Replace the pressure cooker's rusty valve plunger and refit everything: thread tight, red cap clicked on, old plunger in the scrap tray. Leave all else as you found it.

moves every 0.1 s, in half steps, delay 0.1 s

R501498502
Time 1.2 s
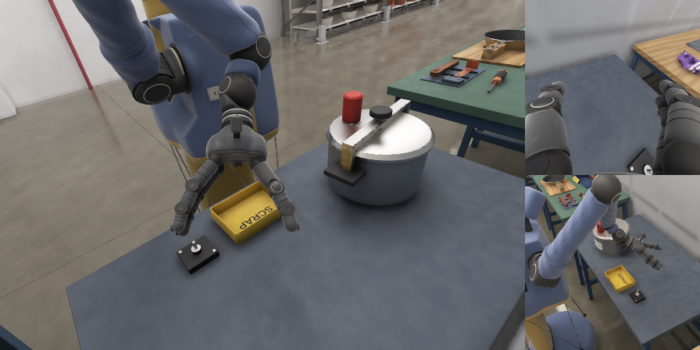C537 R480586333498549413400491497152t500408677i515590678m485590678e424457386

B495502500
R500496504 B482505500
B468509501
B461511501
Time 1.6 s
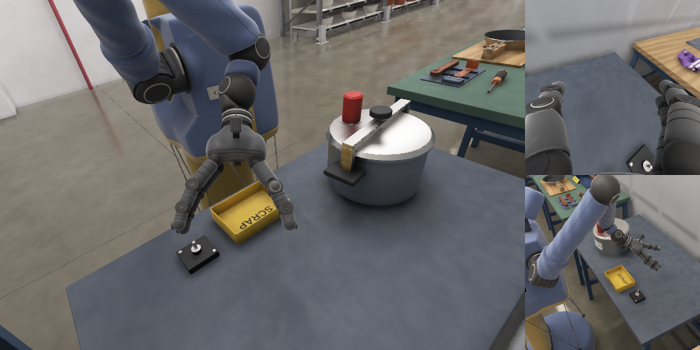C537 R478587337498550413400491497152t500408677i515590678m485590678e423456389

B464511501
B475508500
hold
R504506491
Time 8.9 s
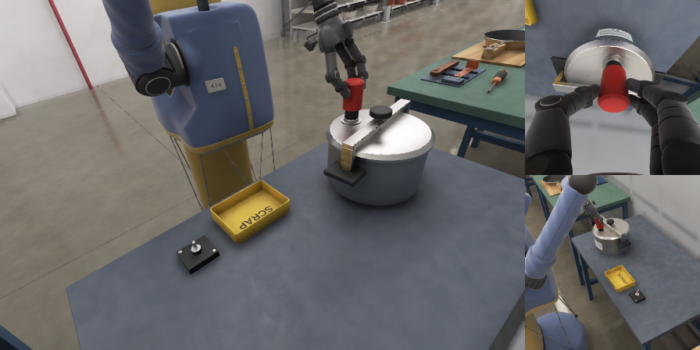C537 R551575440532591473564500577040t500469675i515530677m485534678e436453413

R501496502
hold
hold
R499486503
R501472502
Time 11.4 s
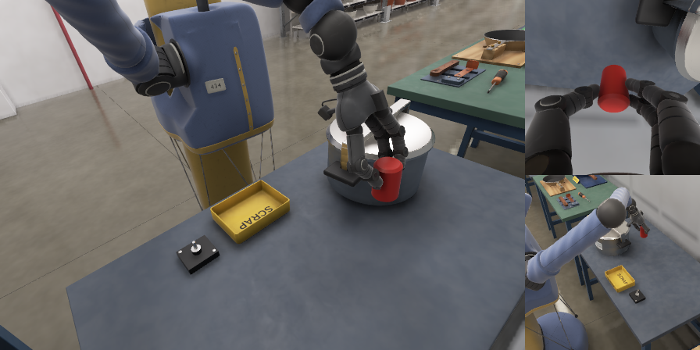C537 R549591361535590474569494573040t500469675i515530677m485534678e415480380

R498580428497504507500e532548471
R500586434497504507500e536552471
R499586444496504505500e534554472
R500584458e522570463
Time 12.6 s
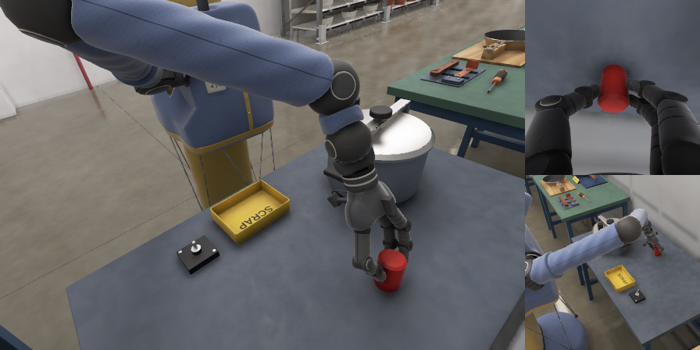C537 R549627338529591470572500569040t500469675i515530677m485534678e424504366

R499498503t500519494i500486496m500483495
R499496503t500501500i500499500m500499500
R499494503t500499500i500501500m500501500
Rt500498500i500502500m500502500
R501494502t500497500i500503500m500503500
R501492502t500495500i500507500m500505500
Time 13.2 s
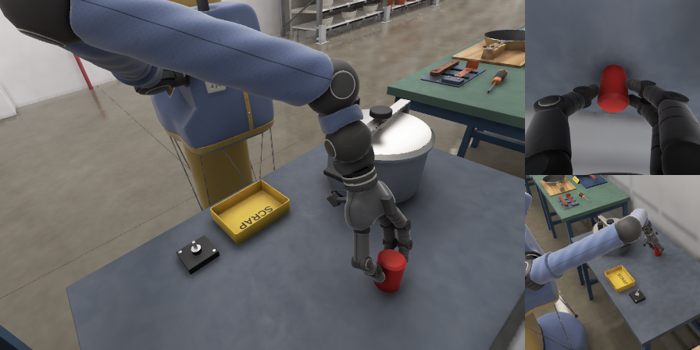C537 R548627338529591470572500569045t500466676i515532677m485536678e424504366

R502482503t500494500i500507500m500505500
R500468504m500502500
R499450503
R500438504i500501501e492472514
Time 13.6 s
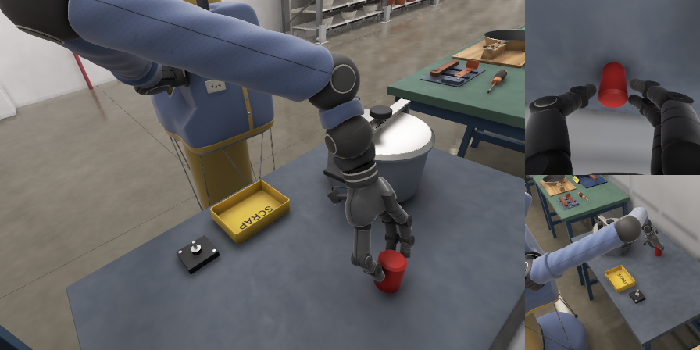C537 R548623338529591470572500569056t500460676i515538677m485540678e423502367

R502440511e495472515
R502446522502504499500e496476512
R501440544505506497500e490474513
R503430566509508495500e484470517
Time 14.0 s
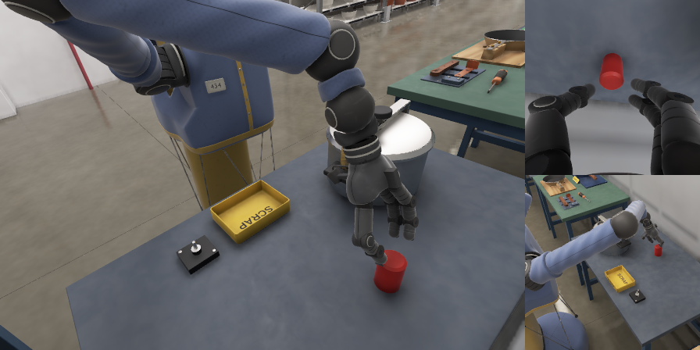C537 R548612340529591470573500569057t500460676i515540678m485540678e421496370

R504424582509512492500e482470516
R503426589510514489500e478472514
R502430595509514488500e475474513
R501434598509516488500e478474514
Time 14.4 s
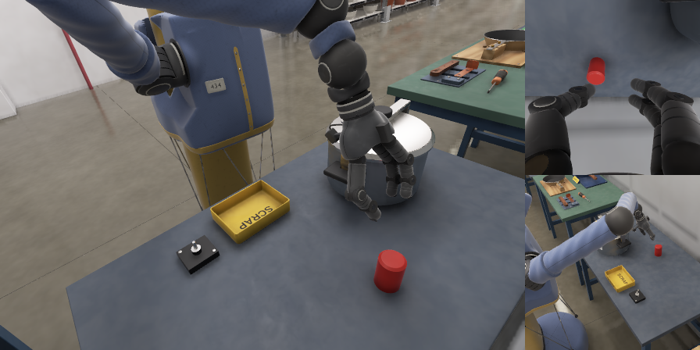C537 R549597356532591473578491563057t500459676i515540678m485540678e417488374

R504440601509518488500e490472518
R507444604508518490500e502470522
R507450606507518493500e511470526
R505452607510518496500e518468529
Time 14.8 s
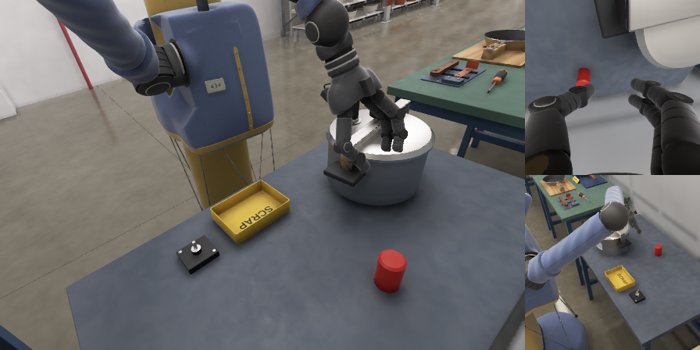C537 R549584377537589473583480551057t500459676i515540678m485540678e414481379

R504456610512518500500e529466532
R507462611515520505500e543466535
R507468611519520516500e560468540
R510474611526518526500e577474544
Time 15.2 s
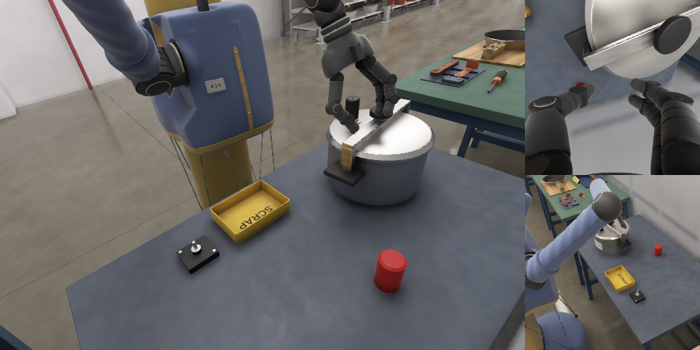C537 R550575400535591475590476537057t500459676i515539678m485540678e420472387

R511480613530516533500e591482545
R510486611530516538500t500500501e596494542
R508494605526514531500e586498541
R508502594519510523500e564482550
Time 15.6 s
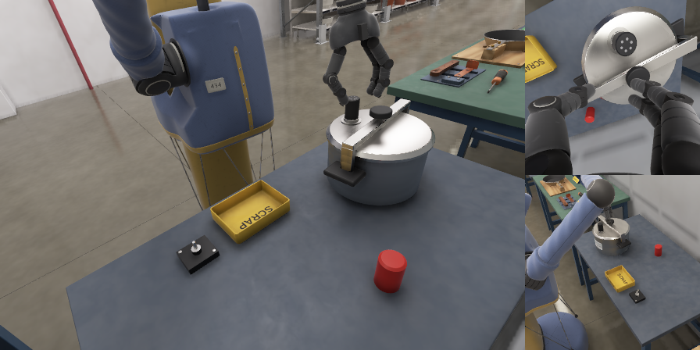C537 R551571423512599490597491522058t500459676i515539678m485540678e438468397

R505504570511506514500e540480541
R501502544506504506500e523494519
R501502521504502502500
hold
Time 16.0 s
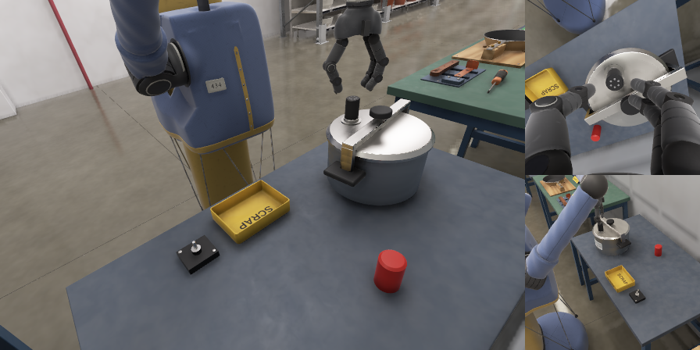C537 R552572439500600499599500516058t500459677i515539678m485540678e447464405

hold
hold
R500506504500506500500t500505500i500495500m500496500
R502516503500512500500m500495500
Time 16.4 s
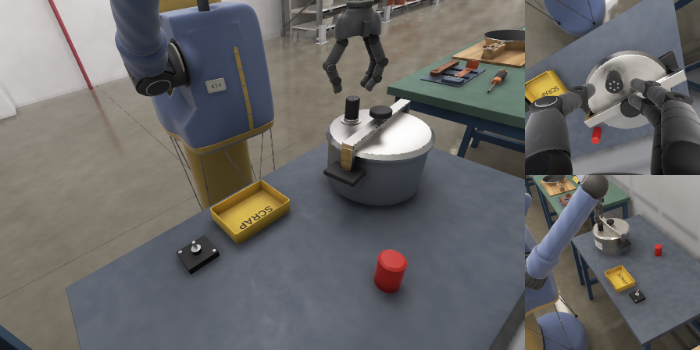C537 R552572439500600500599500516058t500459677i515539678m485540678e447465405

R503526501500524500500t500506500i500495500m500495500
R501530502500532500500t500504500i500495500m500495500
R502534503500524500500t500504499i500497499m500498500
R502534503t500513496i500490497m500491498e513518487
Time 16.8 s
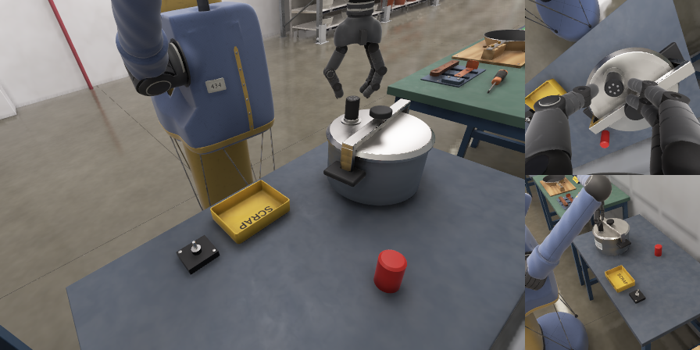C537 R552577439500600500600500499046t500465677i515534678m485535678e449469401

R500530504t500501500i500499500m500498500
R500520504
R499510503t500494502
hold
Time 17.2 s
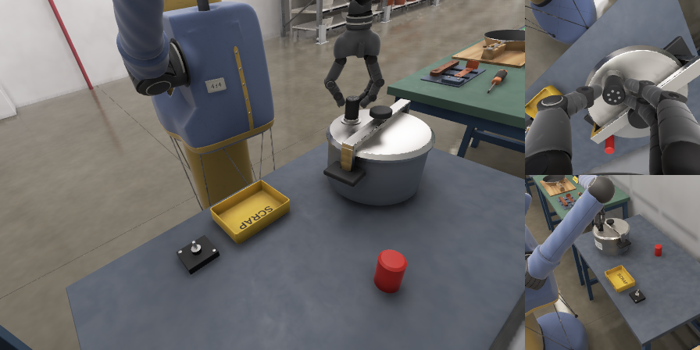C537 R552584439500600500600500496038t500470676i515530678m485530678e452472399

hold
hold
Rt500509500i500492500m500492500
Rt500504499i500497500m500498500
Rt500516495i500488497m500488497
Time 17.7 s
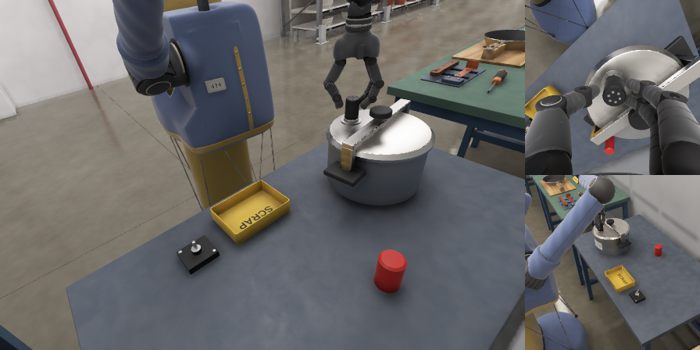C537 R552584439500600500600500496039t500468677i515530678m485530678e451472399

Rt500505500i500495500m500501500
Rt500498501
Rt500510497i500493498m500491498
Rt500524489i500482493m500479493
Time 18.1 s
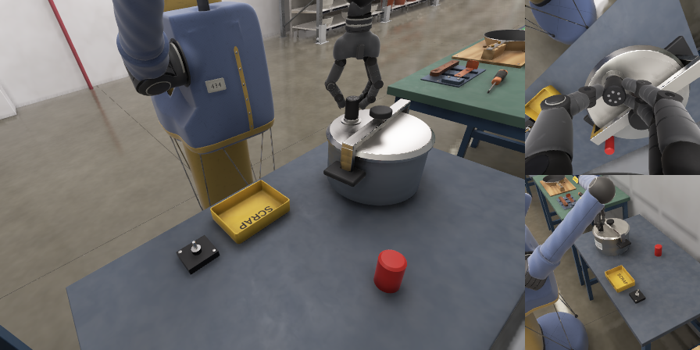C537 R552584439500600500600500496029t500474676i515525678m485528678e451472399

Rt500526489i500481493m500479493
R501500502500492500500t500526489i500481493m500480493
R501502502500478500500
R501502502500458500500t500527488i500479492m500479493
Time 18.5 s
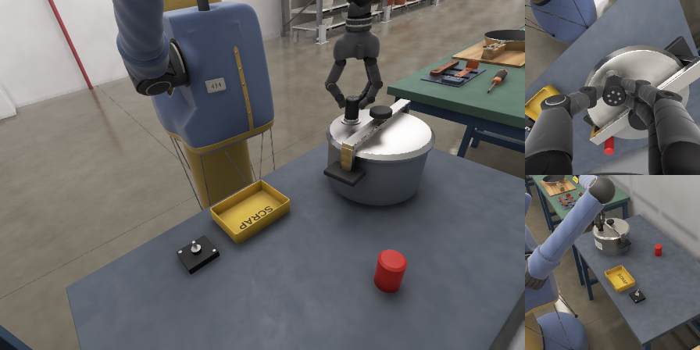C537 R552584439500600500600500498026t500476675i515523677m485526677e451472399

R501502502500440500500t500530486i500476491m500476492e499486517
R502502503500444500500t500533483i500474489m500473490
R502502503498468501500t500535482i500473488m500472489
Ri500473489
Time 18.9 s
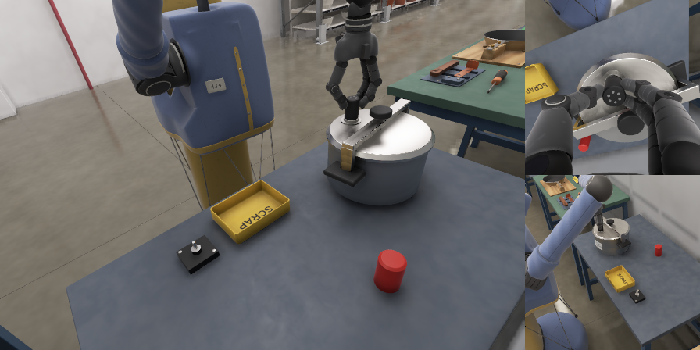C537 R552584439500600500595500532025t500476675i515523677m485525677e451469401

hold
hold
R502500503500482500500
R502496503500462500500
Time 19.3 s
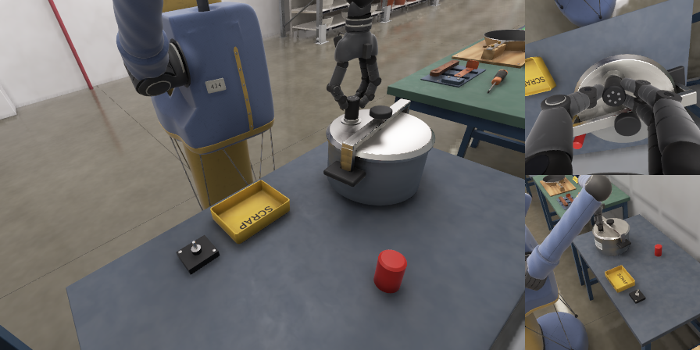C537 R552585439500600500593500536025t500476675i515522677m485525677e451469402

R502496503500436500500e498482515
R504496502500412500500
R505496504500400500500e496474528
R505496504500398500500
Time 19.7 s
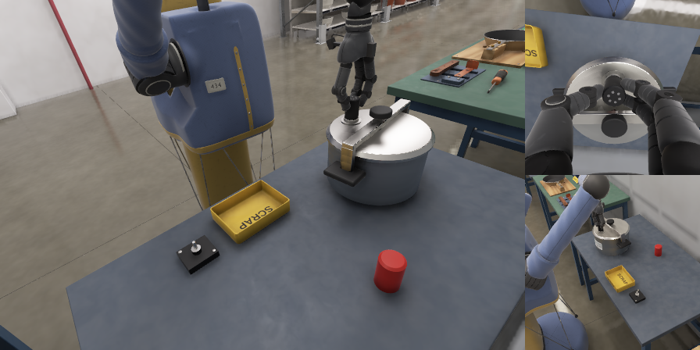C537 R552584438500600499570501572025t500476675i515522677m485525677e450466405

R503496505500398500500e497472533
R504496507500396500500
R504496507500396500500e499472536
R504496507500394500500e498472539
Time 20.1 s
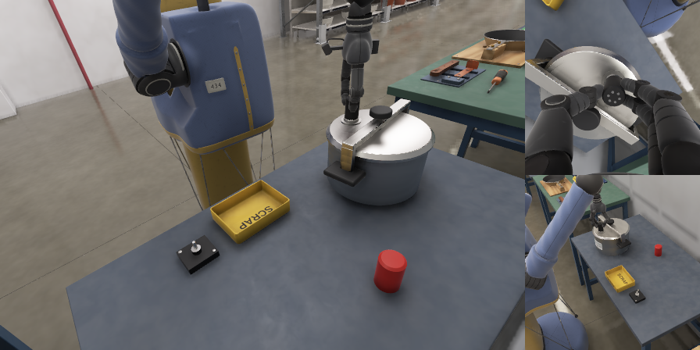C537 R552584438500600499512501599025t500476675i515522677m485525677e449460412

R504496510502392499500e499472540
R504496510502392499500e501474539
R502496511500394500500e501476539
R502498511500394500500e502478541
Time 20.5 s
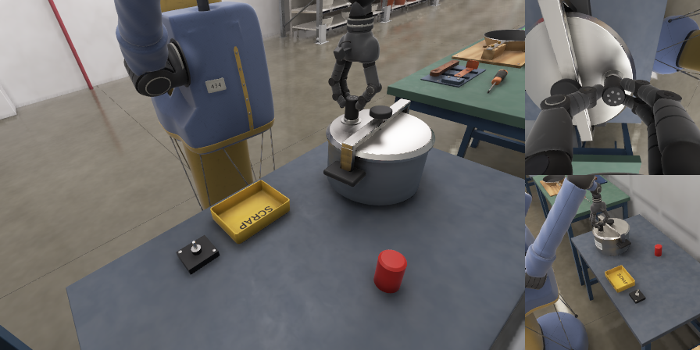C537 R553584438500600500432500574025t500476675i515522677m485524677e448453421

R500496512500394500500i500474489m500474490e503478543
R499496510500394500500e503478543
R497498511501394502500e504478545
R496496509501392502500e504480545
